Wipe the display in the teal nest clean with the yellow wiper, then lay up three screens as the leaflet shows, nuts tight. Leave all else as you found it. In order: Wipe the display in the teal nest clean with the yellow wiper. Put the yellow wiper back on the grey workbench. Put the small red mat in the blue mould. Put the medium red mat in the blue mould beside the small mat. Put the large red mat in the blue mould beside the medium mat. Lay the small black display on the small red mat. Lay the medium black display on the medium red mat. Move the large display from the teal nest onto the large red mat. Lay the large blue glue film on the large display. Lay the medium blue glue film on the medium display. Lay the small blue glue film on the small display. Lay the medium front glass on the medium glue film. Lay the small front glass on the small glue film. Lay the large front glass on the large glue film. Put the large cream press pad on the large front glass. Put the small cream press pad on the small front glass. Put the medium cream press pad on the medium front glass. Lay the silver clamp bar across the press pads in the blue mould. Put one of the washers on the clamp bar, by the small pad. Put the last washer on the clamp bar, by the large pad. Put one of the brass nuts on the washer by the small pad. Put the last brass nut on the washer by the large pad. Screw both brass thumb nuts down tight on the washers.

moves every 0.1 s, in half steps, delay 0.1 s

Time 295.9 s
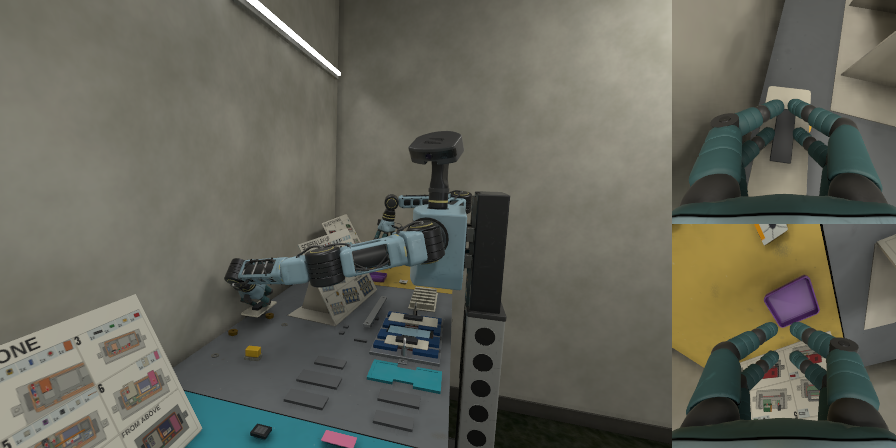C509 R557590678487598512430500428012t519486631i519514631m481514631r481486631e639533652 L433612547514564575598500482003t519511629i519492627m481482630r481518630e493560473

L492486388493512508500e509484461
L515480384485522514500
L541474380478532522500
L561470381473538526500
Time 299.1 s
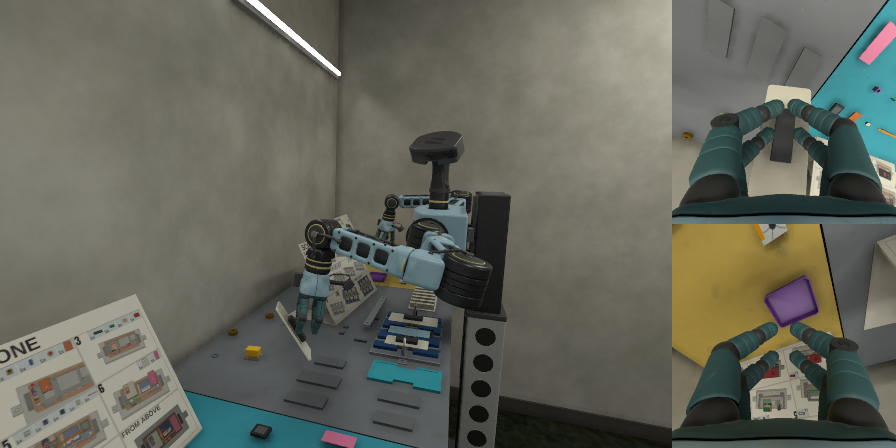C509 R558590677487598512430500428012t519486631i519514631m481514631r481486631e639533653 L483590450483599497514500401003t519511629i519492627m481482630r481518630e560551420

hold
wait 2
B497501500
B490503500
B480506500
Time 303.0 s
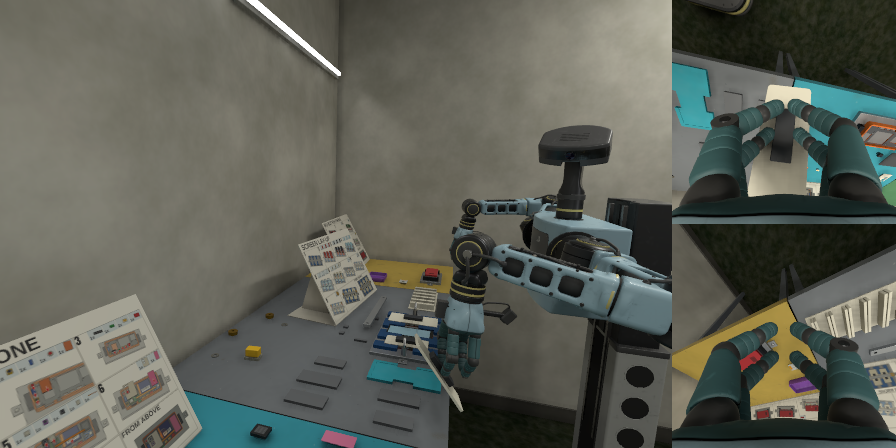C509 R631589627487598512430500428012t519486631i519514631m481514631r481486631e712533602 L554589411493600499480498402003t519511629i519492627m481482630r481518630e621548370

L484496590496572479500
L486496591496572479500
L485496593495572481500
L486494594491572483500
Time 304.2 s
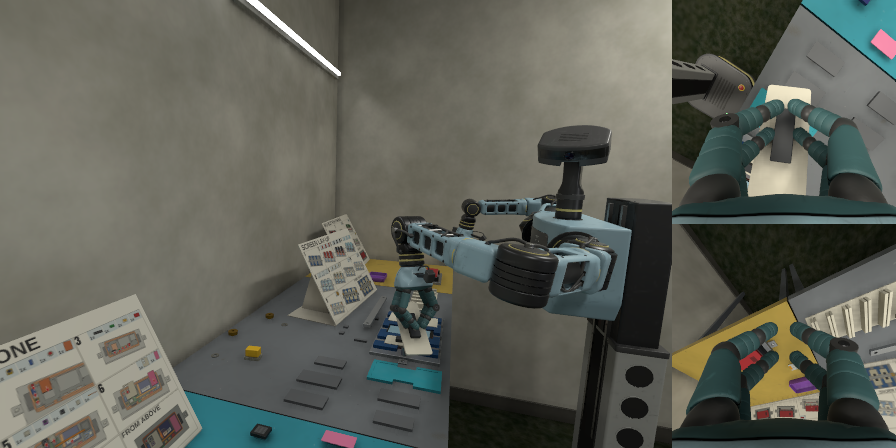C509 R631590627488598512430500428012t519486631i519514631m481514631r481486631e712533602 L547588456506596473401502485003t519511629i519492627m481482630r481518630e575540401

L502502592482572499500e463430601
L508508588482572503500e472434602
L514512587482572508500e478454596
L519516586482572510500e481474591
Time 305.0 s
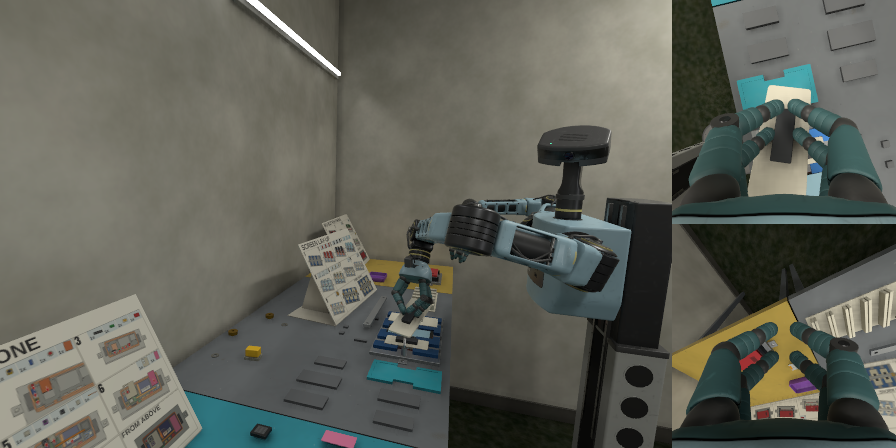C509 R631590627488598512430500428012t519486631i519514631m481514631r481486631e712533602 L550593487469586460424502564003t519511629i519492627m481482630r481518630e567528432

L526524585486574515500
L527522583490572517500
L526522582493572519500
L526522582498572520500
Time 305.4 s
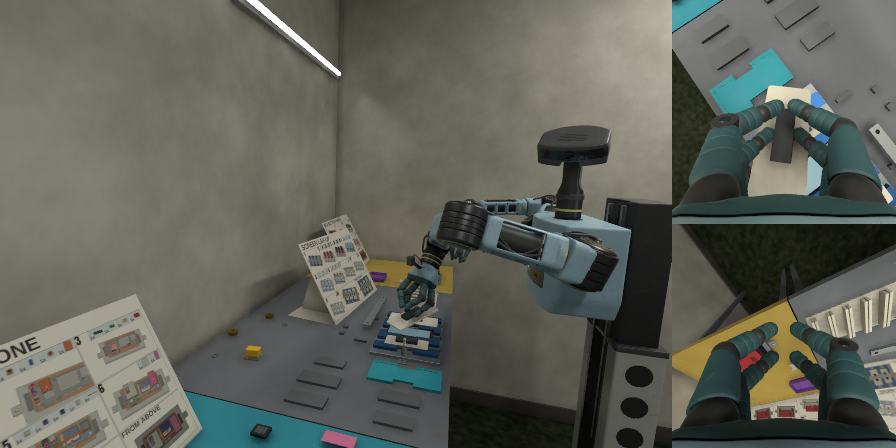C509 R631590627488598512430500428012t519486631i519514631m481514631r481486631e712533602 L553597501447580472455502589003t519511629i519492627m481482630r481518630e567528444

L524524581499574521500
L527524581499574521500e510494546
L525524580499572521500
L522528573500566519500
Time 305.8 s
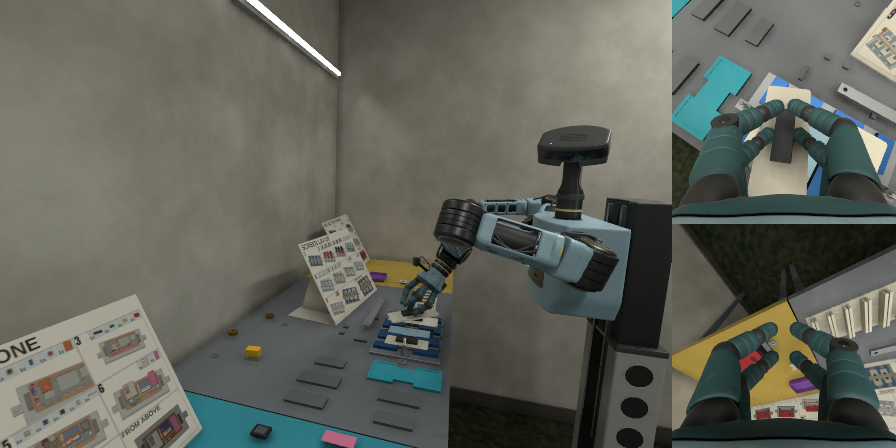C509 R631590627488598512430500428012t519486631i519514631m481514631r481486631e712533602 L556600513432573492489500599002t519511629i519492627m481482630r481518630e568528452

L519536562500558516500
L513554545500544512500e498534527
L510568527502528508500e494548522
L506566513
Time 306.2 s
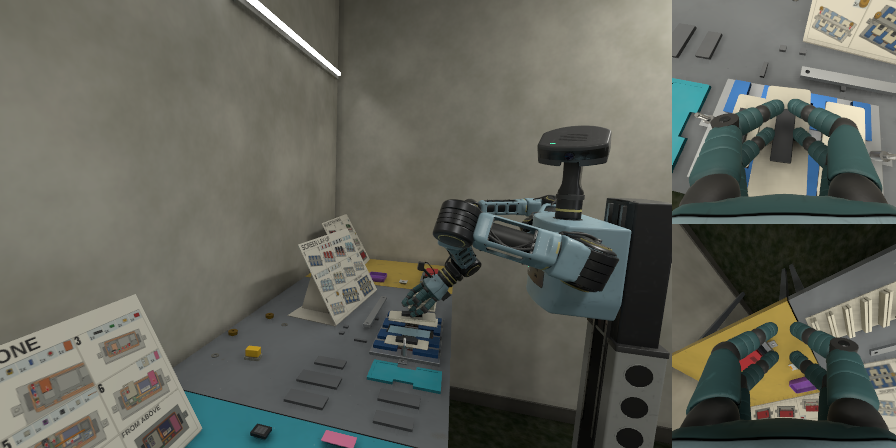C509 R631590627487598512430500428012t519486631i519514631m481514631r481486631e712533602 L559608523427568511516501599003t519511629i519492627m481482630r481518630e569532458

L502550504502506501500
L503530499
hold
hold
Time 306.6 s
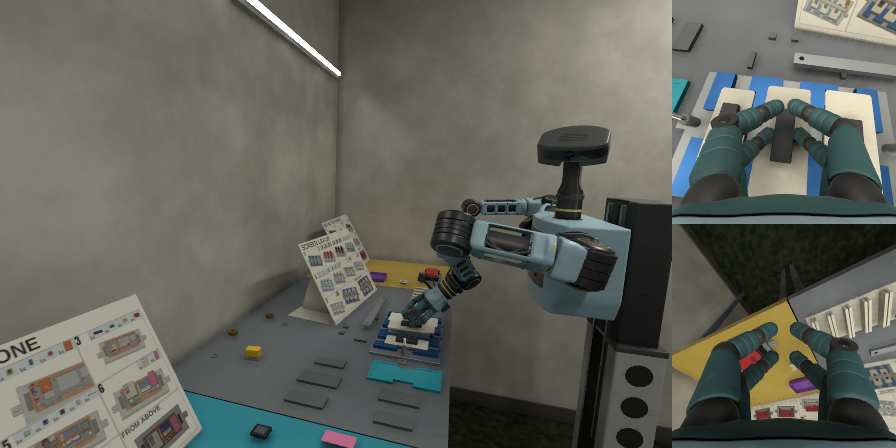C509 R631590627487598512430500428012t519486631i519514631m481514631r481486631e712533602 L559614523427567513519501598003t519511629i519492627m481482630r481518630e568536459

hold
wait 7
L500498496
hold
hold
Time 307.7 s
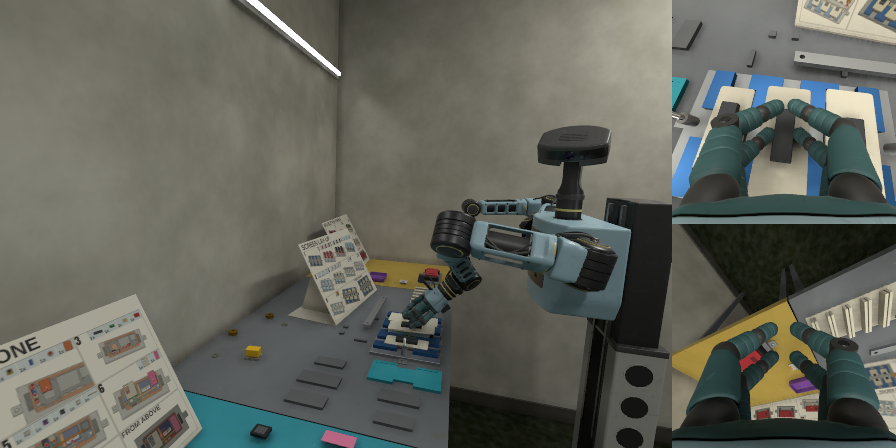C509 R631590627487598512430500428012t519486631i519514631m481514631r481486631e712533602 L559615523427567513519501598003t519511629i519492627m481482630r481518630e568536459

hold
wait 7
L500506500502502501500
L499512502
L499514502502502501500
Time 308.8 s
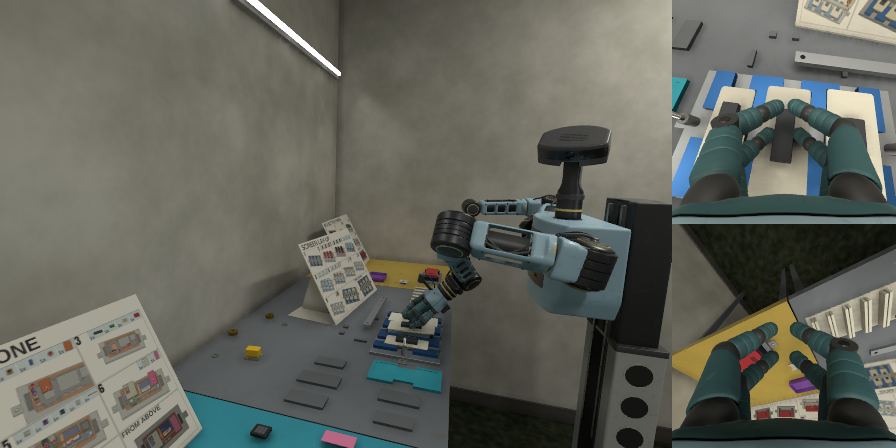C509 R631590627487598512430500428012t519486631i519514631m481514631r481486631e712533602 L559615523427567514519501598003t519511629i519492627m481482630r481518630e568536459

L500510500502502501500
L502506501
hold
L500500500
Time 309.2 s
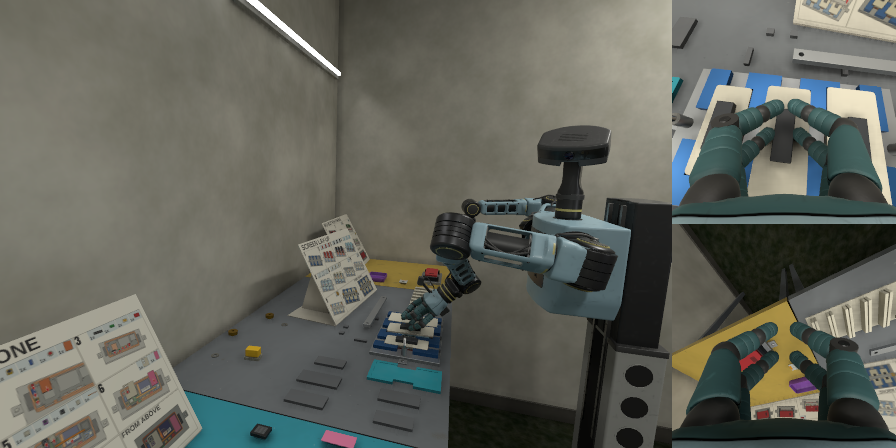C509 R631590627487598512430500428012t519486631i519514631m481514631r481486631e712533602 L558617524427567515520500598003t519511629i519492627m481482630r481518630e568537460

L498500499
hold
L499502497501500503500
hold
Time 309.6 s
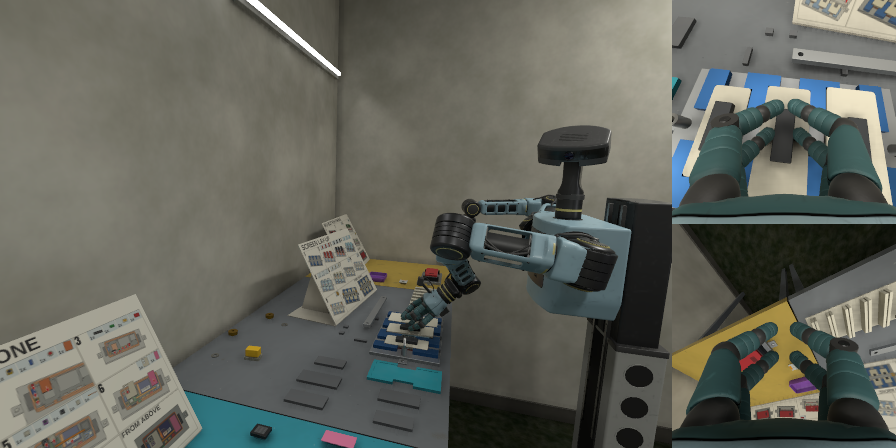C509 R631590627487598512430500428012t519486631i519514631m481514631r481486631e712533602 L558617524427567515520500598003t519511629i519492627m481482630r481518630e568538460

L502502497501500505500
L504502498
L504502498502500504500
hold
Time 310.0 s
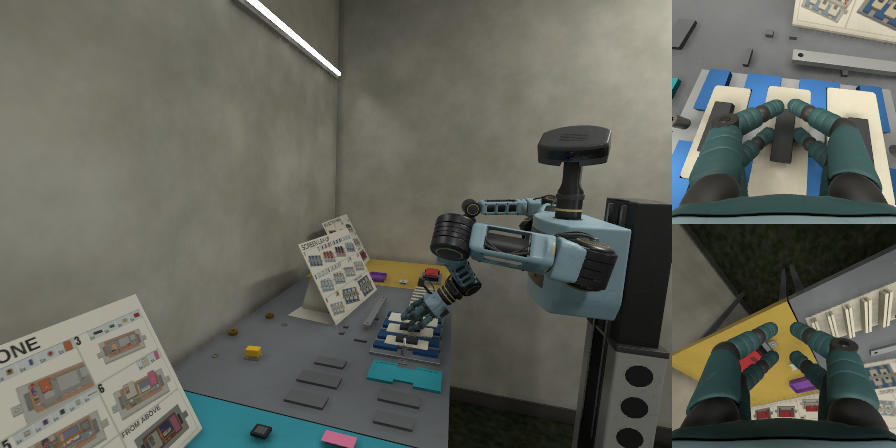C509 R631590627487598512430500428012t519486631i519514631m481514631r481486631e712533602 L558618524426565515520500598003t519511629i519492627m481482630r481518630e568538461

L502500497501500503500
L502500497
hold
hold
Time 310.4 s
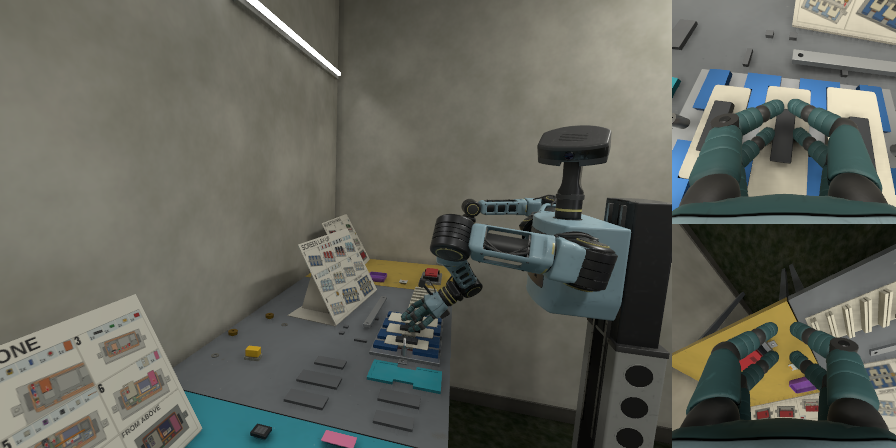C509 R631590627487598512430500428012t519486631i519514631m481514631r481486631e712533602 L558618524425564515520500598003t519511629i519492627m481482630r481518630e569538461

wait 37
Lt500503501i500496501m500507498r500493498
Lt500507502i500490503m500501500r500499500
Lt500510503i500487504m500497501r500503501
Lt500507502m500496501r500503501
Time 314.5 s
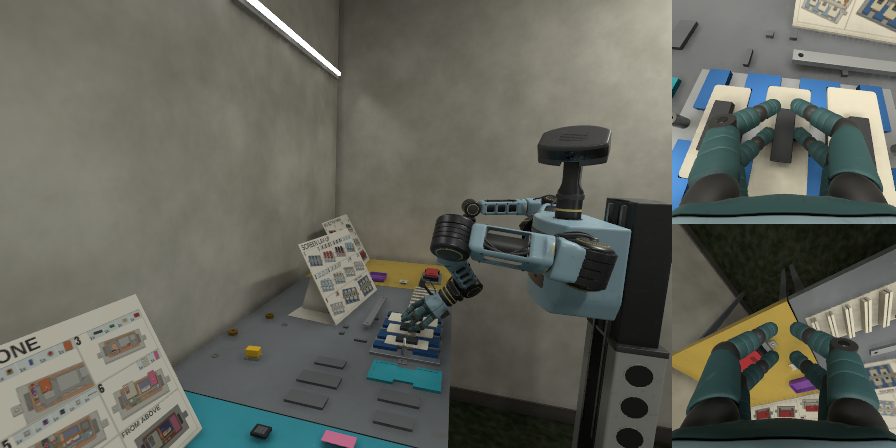C509 R631590627487598512430500428012t519486631i519514631m481514631r481486631e712533602 L558618524425564515520500598020t519519631i519483630m481480631r481520631e569538461

Lr500503500
Lm500497500r500503500
hold
R498498496t500493500i500507500m500507500r500493500 L501496498i500499500
R488502488500504500500t500488500i500512500m500512500r500488500 L501482498
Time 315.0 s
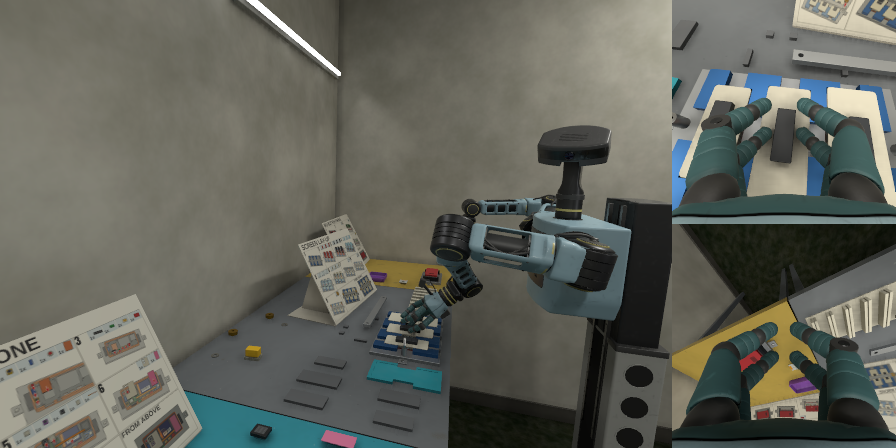C509 R631590627487598512430500428019t519482631i519517631m481517631r481483632e712533602 L558618524425564515520500598026t519521632i519479631m481477631r481523631e568538461

R469506477498512499500 L501464498
R440512460496522500500 L501438498m500501500r500499500
R413518446496530500500 L501424498
R392524434494538499500 L501428498
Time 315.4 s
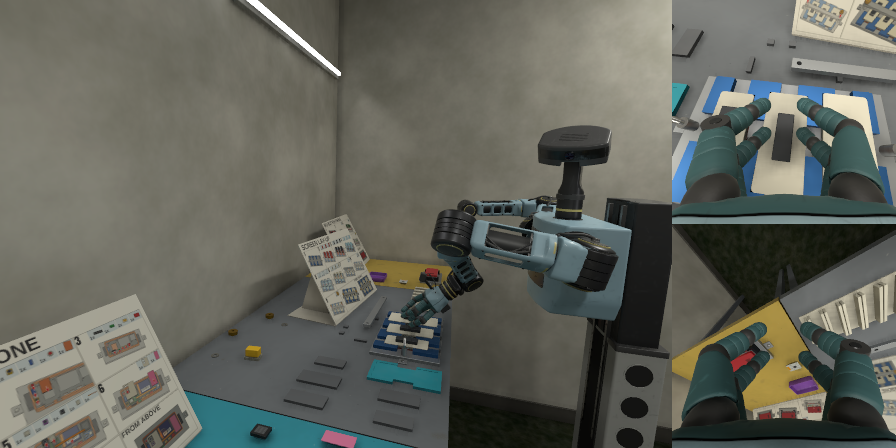C509 R623591622489599512424499435035t519474631i519525631m481526631r481474632e705535608 L559610524425564516520500598026t519521632i519479631m481478631r481522631e569534459

R382526428494540499500 L499446497
R378526423493542500500 L499468497
R376526422493544500500 L499484497
R376526422493544500500
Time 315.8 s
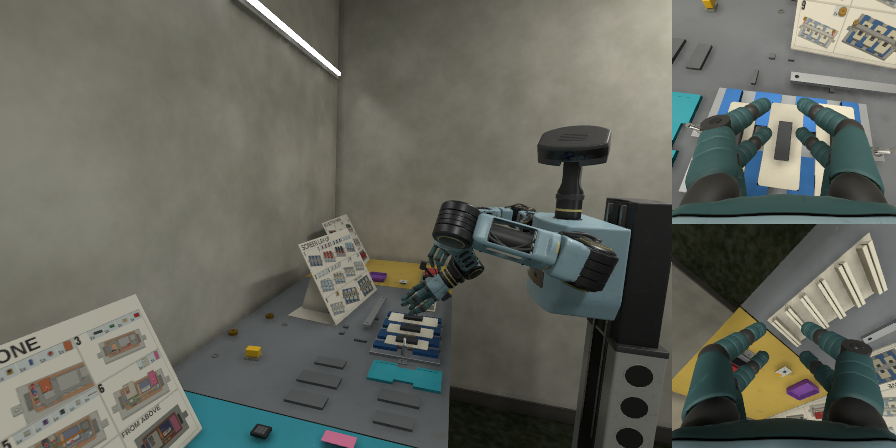C509 R601596610494599509409498458036t519474631i519526631m481526631r481474632e683547617 L558603524425564515520500598026t519521632i519479631m481478631r481522631e569530456

R376528422496544500500
R376528422496544500500e345562487
R377528421496542500500e353552474
R376526422495542501500
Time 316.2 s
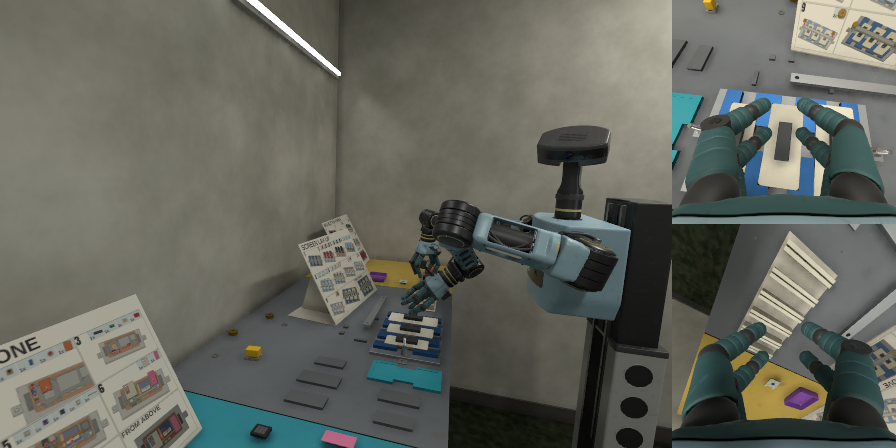C509 R584601599497600507402498478036t519474631i519526631m481526631r481474632e658559617 L558603524425564515520500598026t519521632i519479631m481478631r481522631e569529457

R376526422495542501500
R376526422495544501500
R376526422495544501500
R378526423495544501500
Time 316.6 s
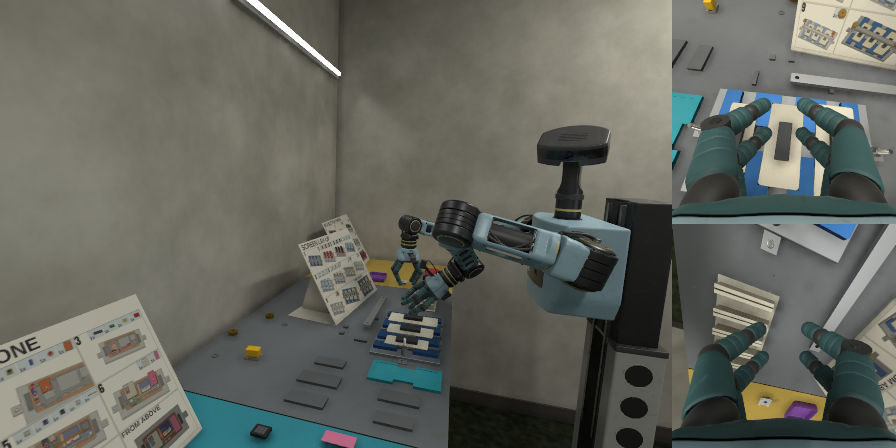C509 R561606585500600504400499505036t519474631i519526631m481526631r481474632e636565607 L558603524425564515520500598026t519521632i519479631m481478631r481522631e569529457

R380526427495542501500
R391524433495538501500
R406520442496532502500
R430514457498524503500
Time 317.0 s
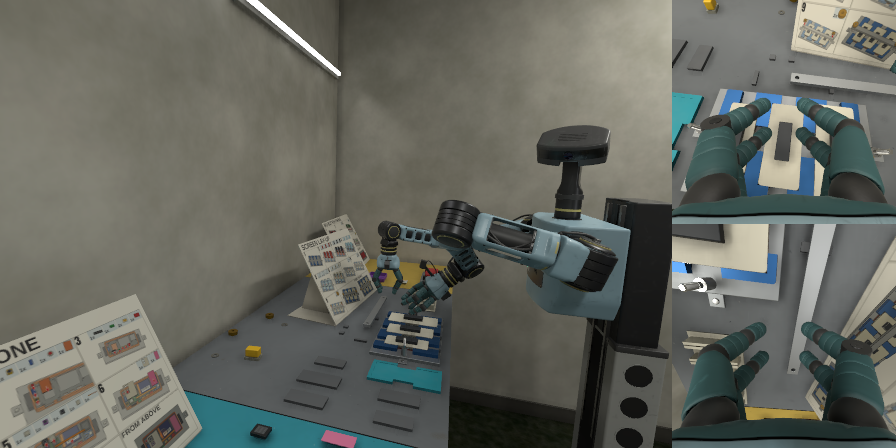C509 R545610576501600500403501524036t519474631i519526631m481526631r481474632e619565593 L558603524425564515520500598026t519521632i519479631m481478631r481522631e569529457

R454510471501516503500
R476504486501510503500
hold
hold
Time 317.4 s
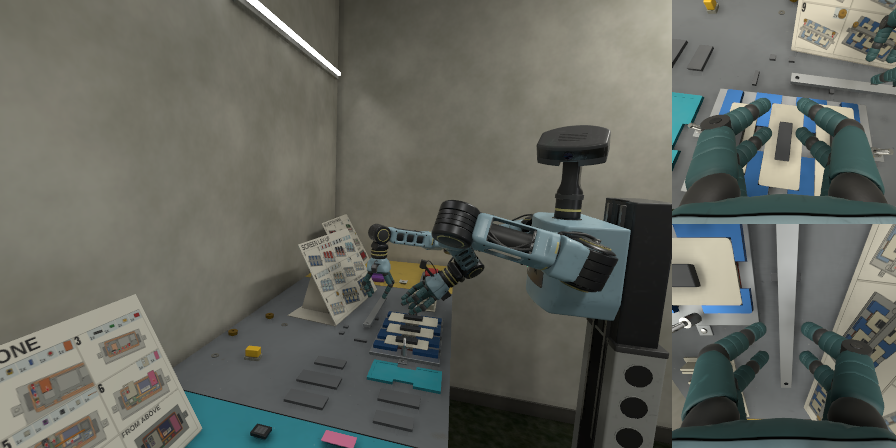C509 R539611572501600500405501532036t519474631i519526631m481526631r481474632e614564586 L558603524425564515520500598026t519521632i519479631m481478631r481522631e569529457

hold
hold
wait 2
R500516500
R498534499
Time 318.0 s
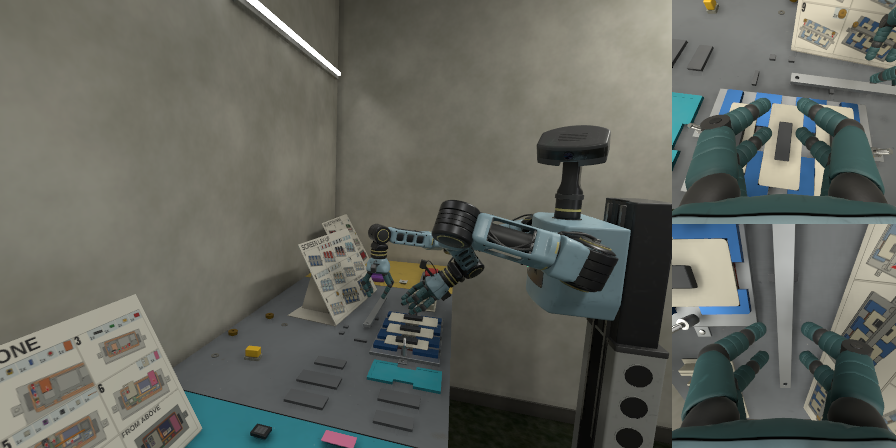C509 R539612572500600500405500532036t519474631i519526631m481526631r481474632e614564587 L558603524425564515520500598026t519521632i519479631m481478631r481522631e569529457

R498560499
R501576498499498502500
R500570500
R503556499
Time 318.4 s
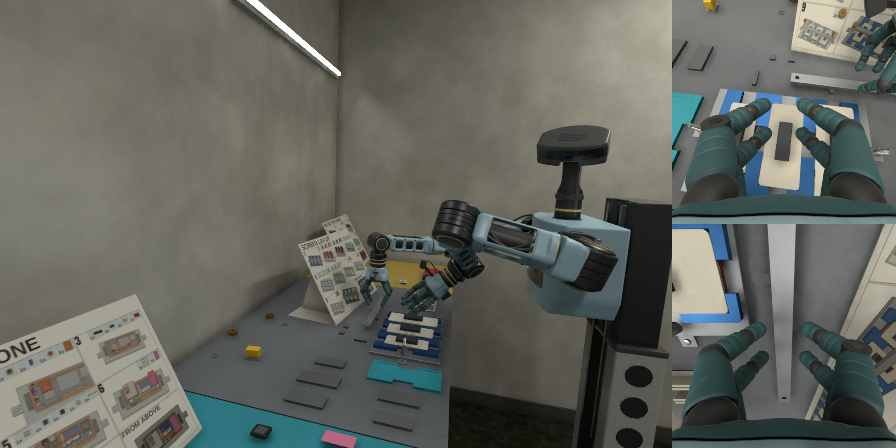C509 R539622572500600500405500531036t519474631i519526631m481526631r481474632e614568585 L558603524425564515520500598026t519521632i519479631m481478631r481522631e569529457

R503532499
hold
hold
hold
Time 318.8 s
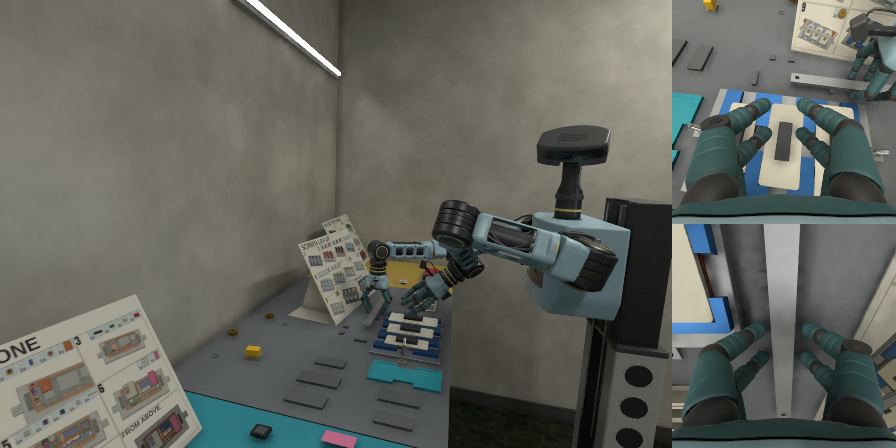C509 R539626572500600500405500531036t519474631i519526631m481526631r481474632e615570584 L558603524425564515520500598026t519521632i519479631m481478631r481522631e569529457

hold
R503498502
R506498506t500506500i500493500m500494500r500507500
Rt500503499i500497499m500498499r500503499
Rt500506499i500491498m500492499r500509498
Rt500505500i500494500m500496500r500506500
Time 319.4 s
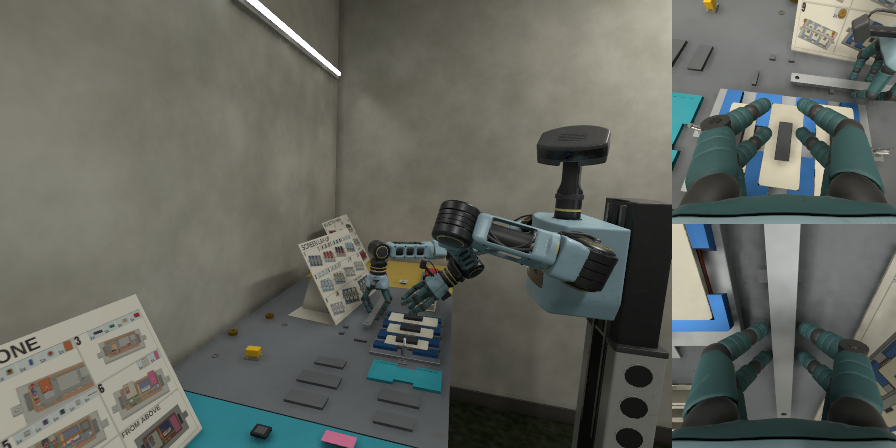C509 R539626573500600500405500531026t519479631i519521631m481522630r481479631e615570585 L558603524425564515520500598026t519521632i519479631m481478631r481522631e569529457

Ri500496500r500504500
Rt500501501i500502501m500497501r500498501
Rt500499500m500496501r500498500
Rt500502499i500497499m500499499r500503499
Rt500507498i500491497m500493497r500510497
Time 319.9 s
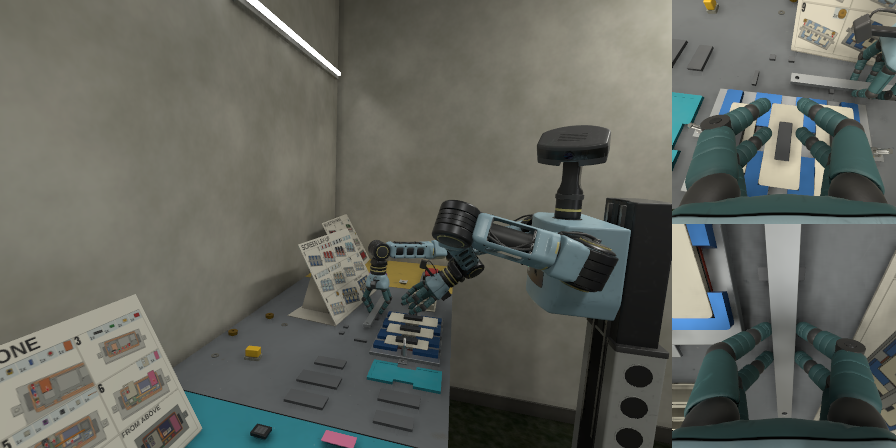C509 R539626573500600500405500531023t519481631i519520631m481519632r481480631e615570585 L558603524425564515520500598026t519521632i519479631m481478631r481522631e569529457

Rt500511497i500485495m500488495r500516495
Rt500512496i500483494m500484494r500517494 L502498497
L502498489501494498500
Rt500510496r500515494 L502496478503484495500
L501494459503466490500
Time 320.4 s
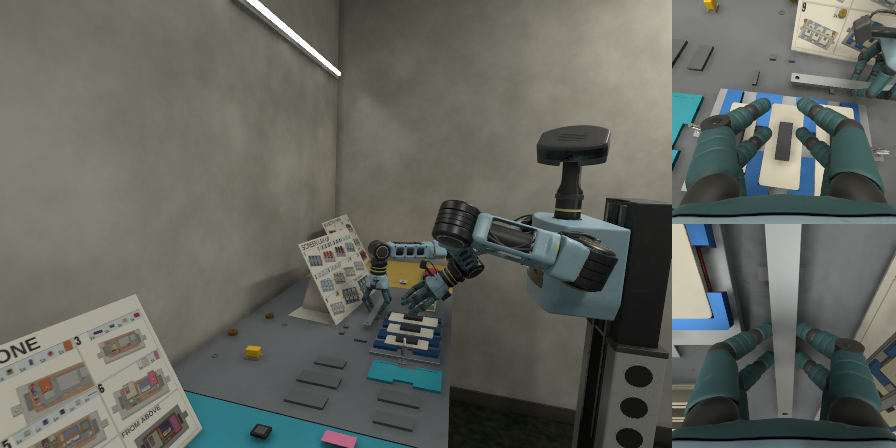C509 R539626573500600500405500531019t519483631i519518631m481518631r481483631e615570585 L558603523425564514518499598026t519521632i519479631m481478631r481522631e569529456

L500492442504452486500
L499490427504438481500
L498490420506432478500
L497488415504428477500
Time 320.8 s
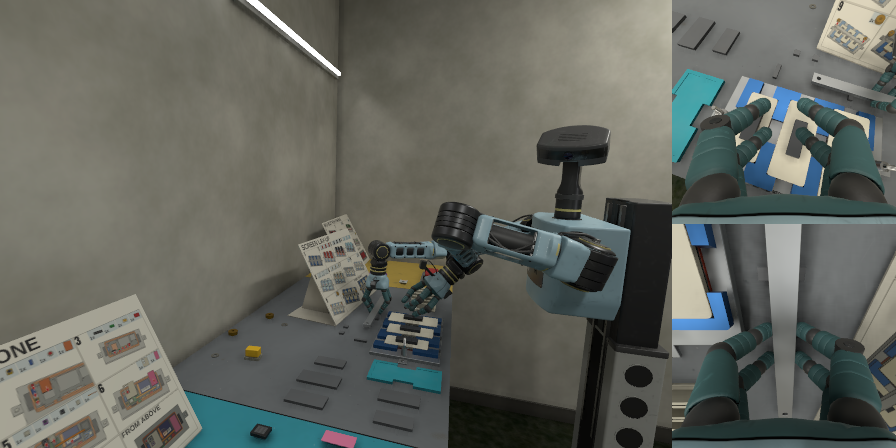C509 R539626573500600500405500531019t519483631i519518631m481518631r481483631e615570585 L558602512430571494487496599026t519521632i519479631m481478631r481522631e567531452

R501496498 L496488412504428477500
R501484498 L497488410504426477500
R503466499e495480504 L497488410504426477500e500488449
R504438498 L497490410506426478500e500484444
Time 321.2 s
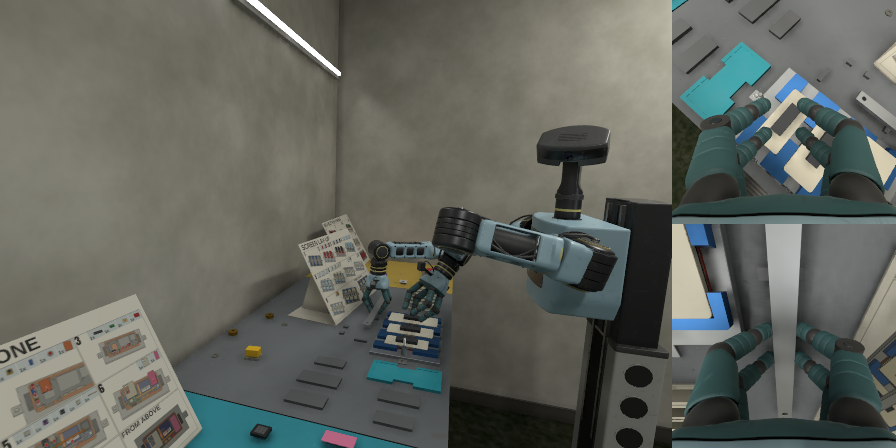C509 R539626573500600500405500531019t519483631i519518631m481518631r481483631e615570586 L558600499444579474454496589026t519521632i519479631m481478631r481522631e566532443

R506418494 L497488410508426479500e503484437
R514418476 L497488410508426482500e501500424
R521428452501500498500 L497486407512426484500e504506414
R535446421 L495488406514426488500
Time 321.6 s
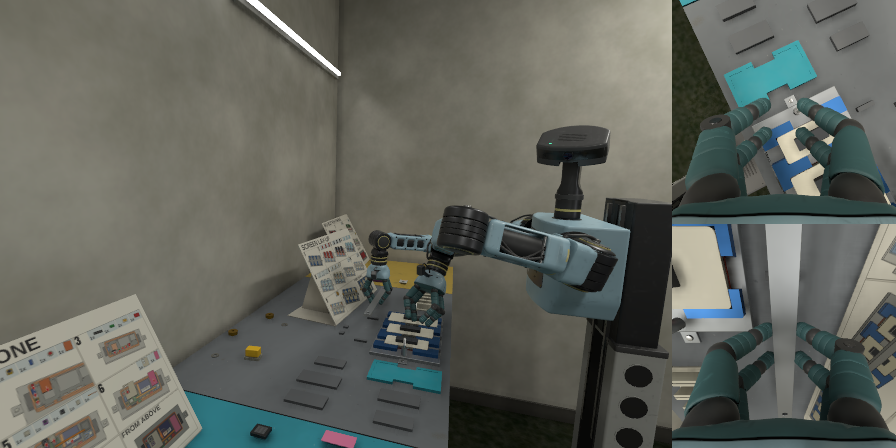C509 R540614571499600500405499531019t519483631i519518631m481518631r481483631e615565588 L557599485467586460423500563026t519521632i519479631m481478631r481522631e566530432

R546458395 L495488406518426492500
R555468379501500498500 L497488407519426495500
R556470373 L499488407523426497500
R557472371501500498500e481490477 L499488407523428497500
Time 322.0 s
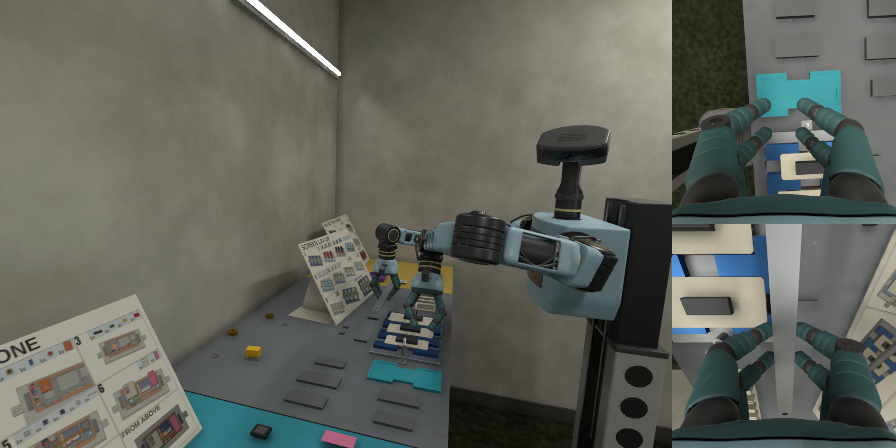C509 R547607556500600501405499531019t519483631i519518631m481518631r481483631e615567587 L557597470488591461404499527026t519521632i519479631m481478631r481522631e570532414

R557472371501500498500e475472476 L498490408523428497500
R557476376501500498500e471460474 L498490408522428499500
R554484385501502498500e472462469 L498490408522428499500
R545504408e478480471 L498488408521428501500
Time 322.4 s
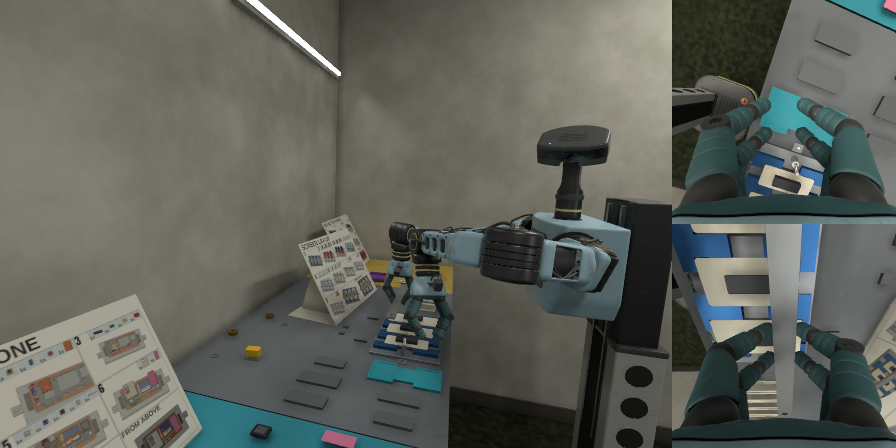C509 R555603535500600502405499531019t519483630i519518631m481518631r481483631e611562583 L557596455503596472401499487026t519521632i519479631m481478631r481522631e579536396

R532524433501500498500 L501488408520428502500
R522536459 L500488409518428506500
R511534481 L500490409514428511500
R507522492498500499500 L502490410512428514500
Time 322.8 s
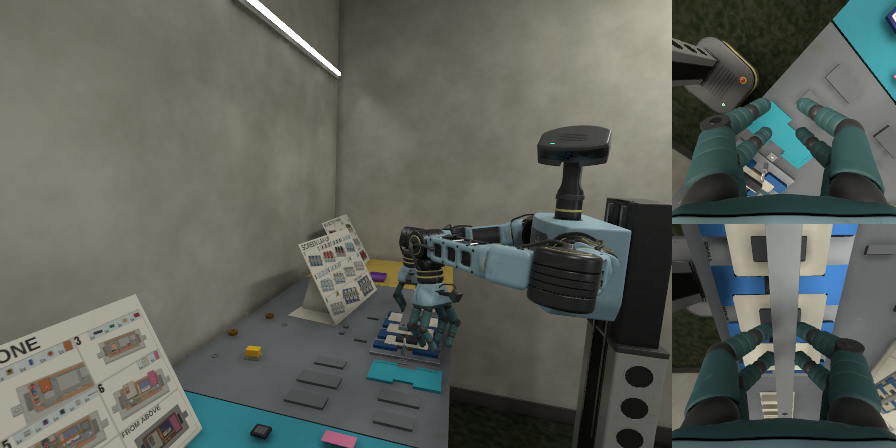C509 R560608524501600504405500531019t519483630i519518631m481518631r481483631e609563580 L556594439510599488417501445026t519521632i519479631m481478631r481522631e593542382

L503490409510428518500
R503504502 L503488409507428520500
L502488410507428520500
L503488411506428522500
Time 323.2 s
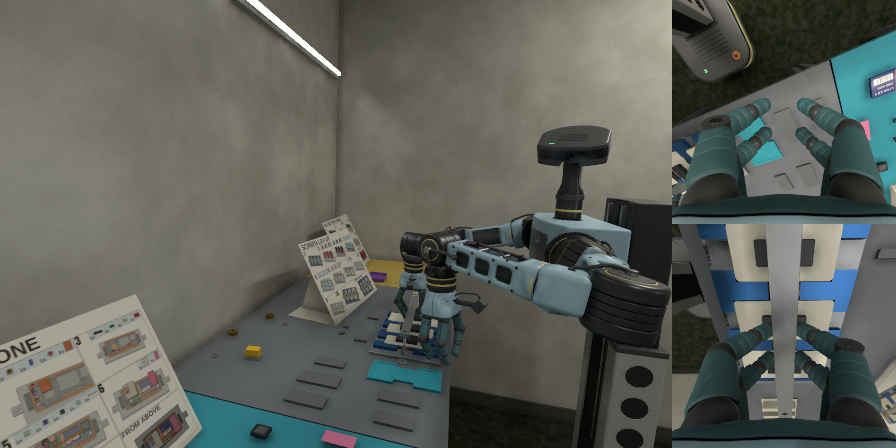C509 R560609524501600503405500531019t519483630i519518631m481518631r481483631e610563580 L556592424502600496445498416026t519521632i519479631m481478631r481522631e609549373

L502490413506428522500
L503490411506428522500
L502490413507430520500e578538490
L503490420505436519500e565534496
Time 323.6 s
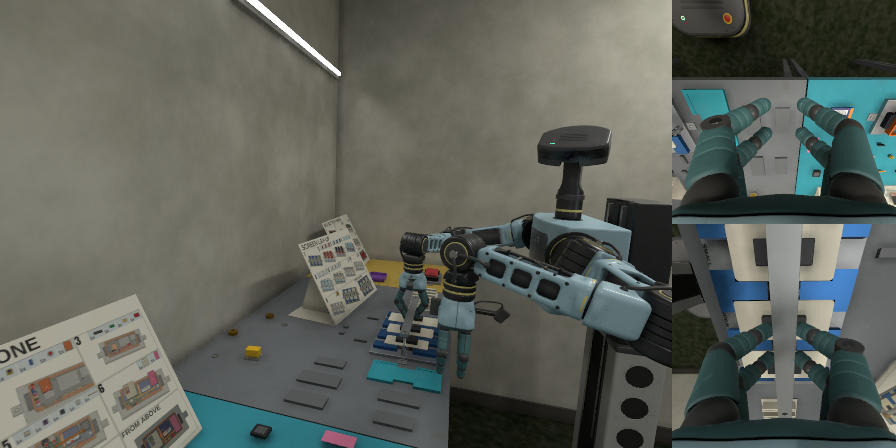C509 R560610524501600503405500531019t519483630i519518631m481518631r481483631e610563580 L556591411492600499478498402026t519521632i519479631m481478631r481522631e624555370

L503492432504444516500e551530500
L502494450502458513500
L501496466502470508500
L501496482
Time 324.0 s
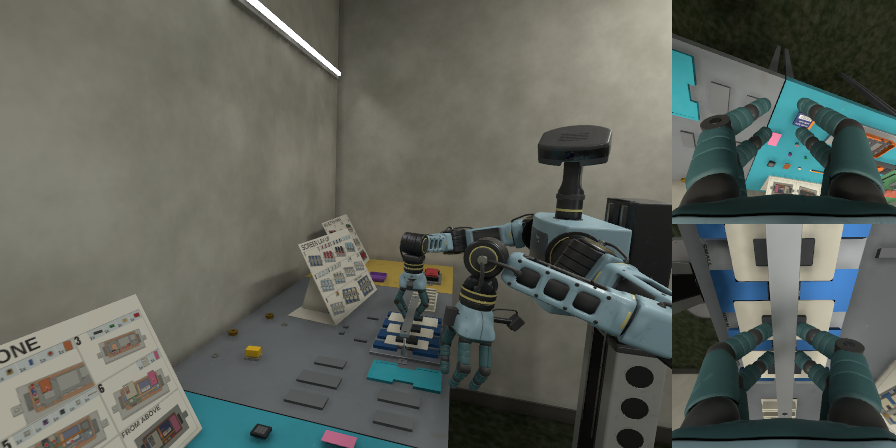C509 R560610524501600503405500531019t519483630i519518631m481518631r481483631e610563580 L556590400484599499508500400026t519521632i519479631m481478631r481522631e631559370

hold
hold
Rt500509497i500483493m500483493r500514495
hold
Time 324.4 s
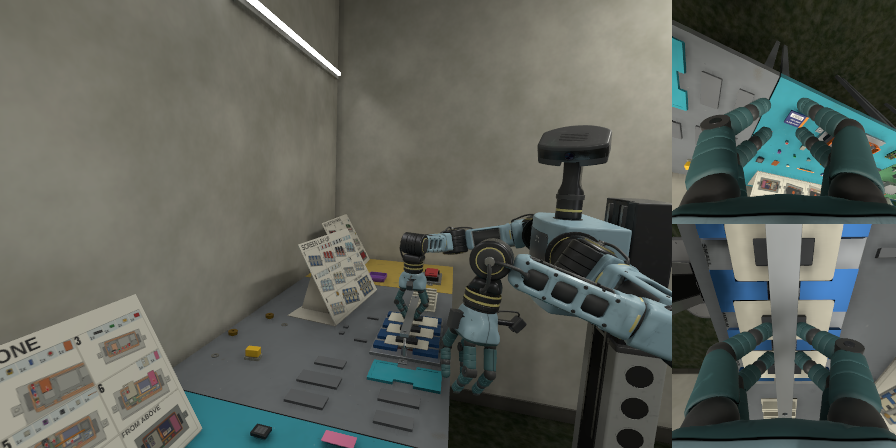C509 R560610524501600503405500531019t519483631i519518631m481518631r481483631e610563580 L555590399483599498513501401026t519521632i519479631m481478631r481522631e632559370

hold
hold
hold
L505498503
L504498505
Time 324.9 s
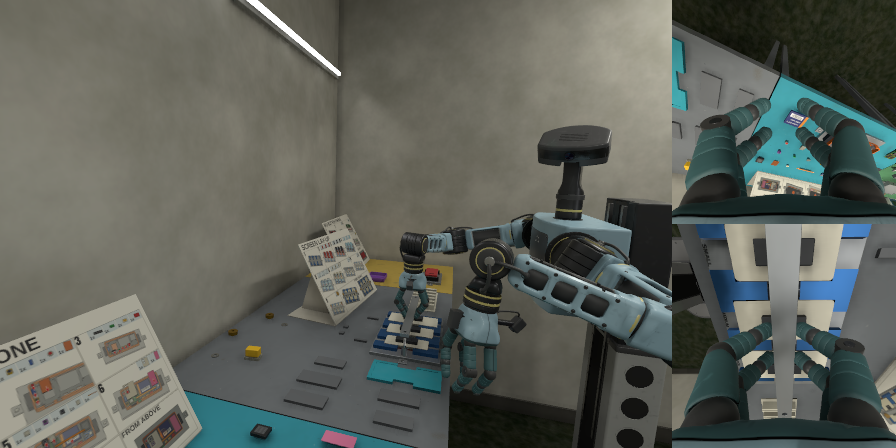C509 R560610524501600503405500531019t519483631i519518631m481518630r481483631e610563580 L555590399483599498513501401026t519521632i519479631m481478631r481522631e632559370

R502496504
hold
hold
hold
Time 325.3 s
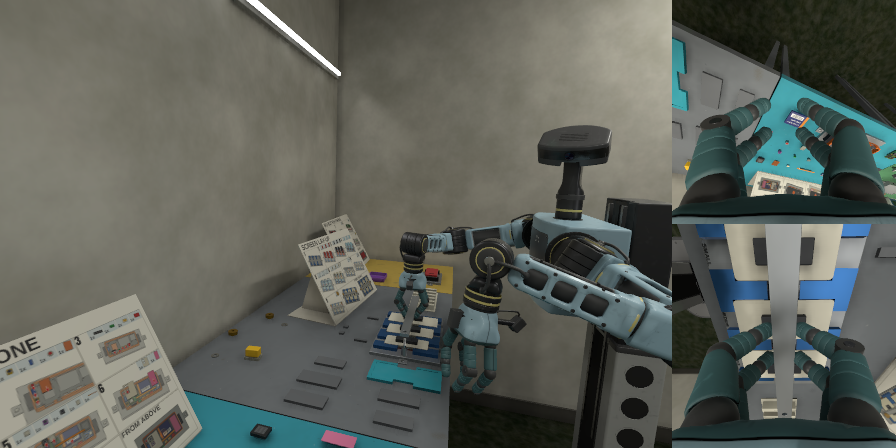C509 R560609524501600503405500531019t519483631i519518631m481518630r481483631e610563580 L556590399483599498513501401026t519521632i519479631m481478631r481522631e632559370

hold
R503500502
R503502502
R504504505
R506506506
R505508508
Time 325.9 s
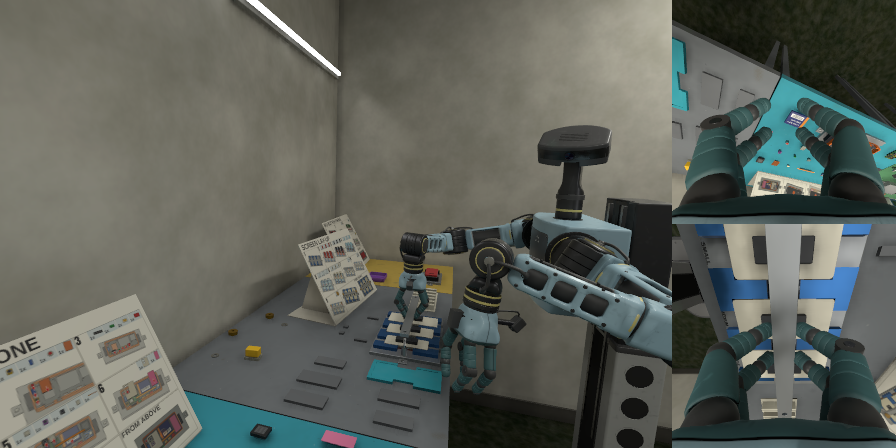C509 R560610525501600503405500531019t519483631i519518631m481518630r481483631e610564581 L556590399483599498513501401026t519521632i519479631m481478631r481522631e632559370

R504512505
R503512502
R502514501
R502512501
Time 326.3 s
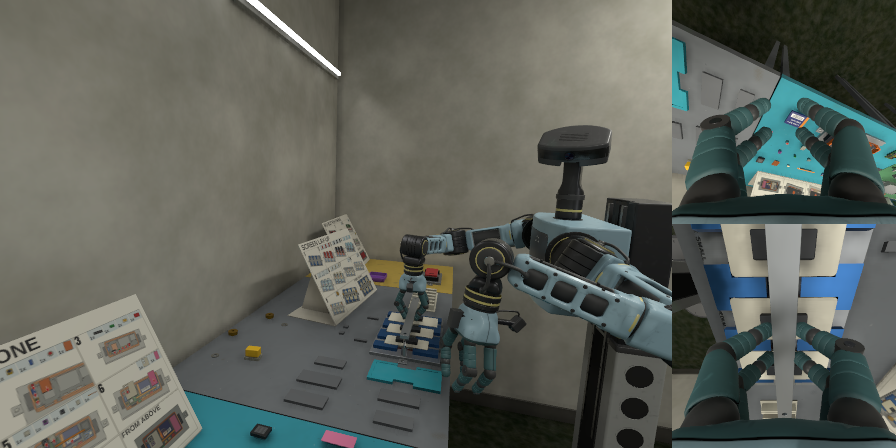C509 R561612525501600503405500531019t519483631i519518631m481518630r481483631e611565581 L556590399483599498513501401026t519521632i519479631m481478631r481522631e632559370

R503510502
R503506502
R503504502
R502504501
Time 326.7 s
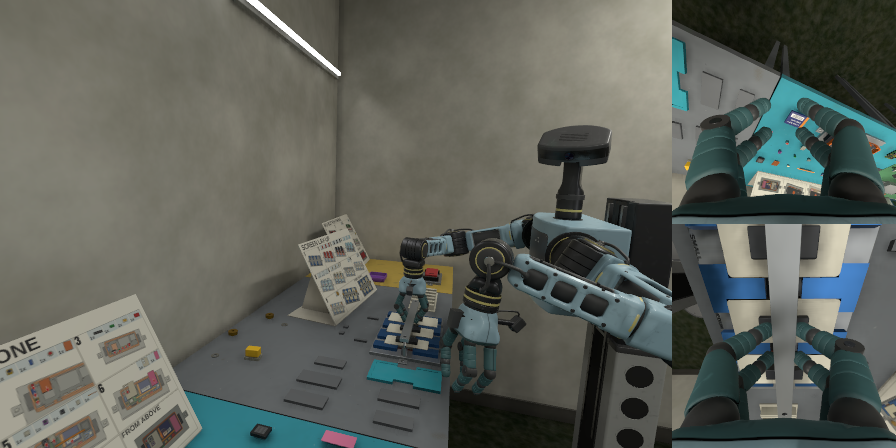C509 R561614525501600503405500531019t519483631i519518631m481518630r481483631e611566581 L556590399483599498513501401026t519521632i519479631m481478631r481522631e632559370

hold
hold
hold
hold
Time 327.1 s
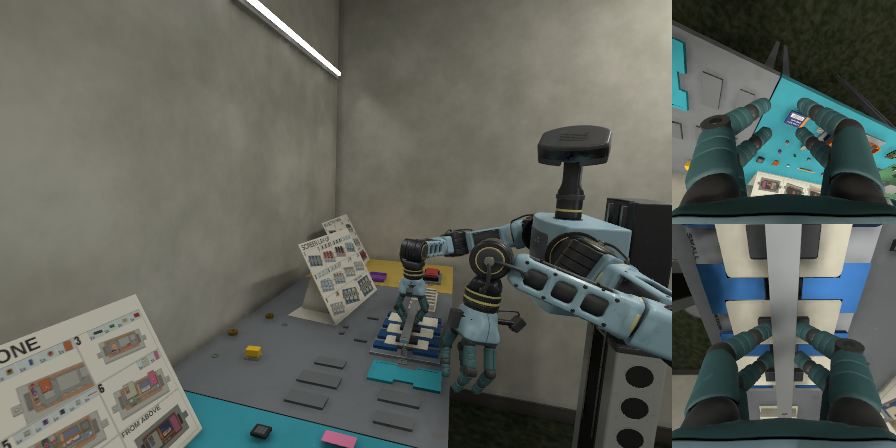C509 R561615525501600503405500531019t519483631i519518631m481518630r481483631e611566581 L556590399483599498513501401027t519521632i519479631m481478631r481522631e632559370

Lt500503500i500498500m500498501r500502501
Lt500513503i500487503m500487503r500513503
Lt500529503i500471503m500471503r500529503
Lt500534500i500462500m500462500r500538500
Lt500530496i500468497m500468497r500532497
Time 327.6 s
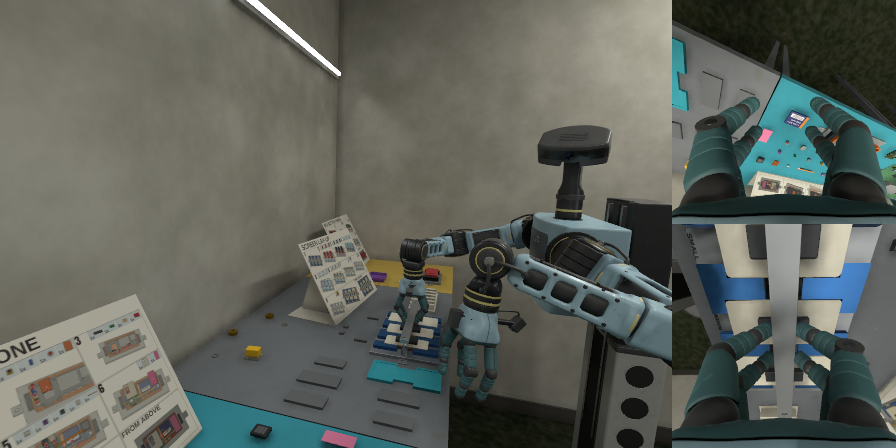C509 R561615525501600503405500531019t519483631i519518631m481518630r481483631e611566581 L556590399483599498513501401078t519548635i519454635m481454635r481546635e632559370

Li500480496
hold
hold
hold
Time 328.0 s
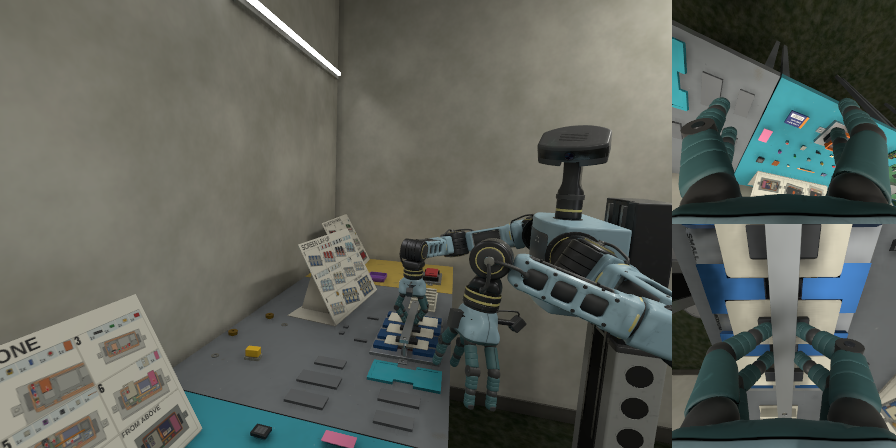C509 R561615525501600503405500531019t519483631i519518631m481518630r481483631e611566581 L556590399483599498513501401112t519565631i519434631m481435631r481565631e632559370

R504502500
R504506500
R503512502
R502514501
R502516501
